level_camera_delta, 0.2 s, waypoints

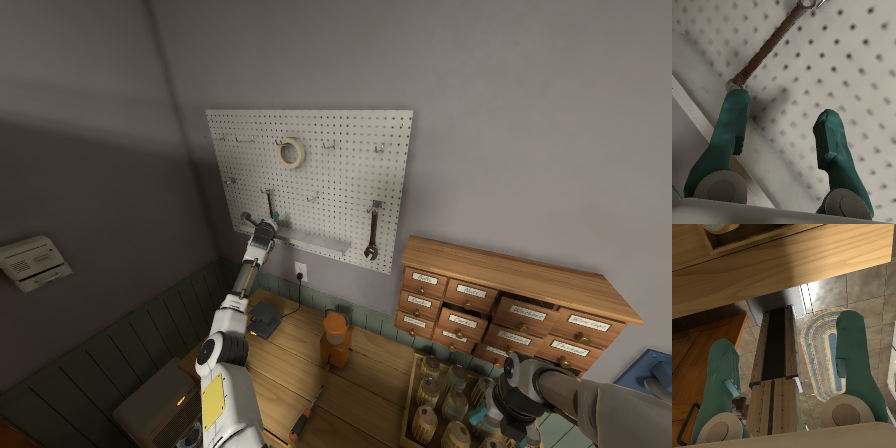R 350 619 231, 0 100 0, 90 0 -43, 72. L -264 391 805, -9 -1 100, 88 -48 7, 48. Camera 1024, 0 46 89, 100 0 0

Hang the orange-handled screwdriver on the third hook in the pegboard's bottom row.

R500500500500500500500 L504499454501501501500
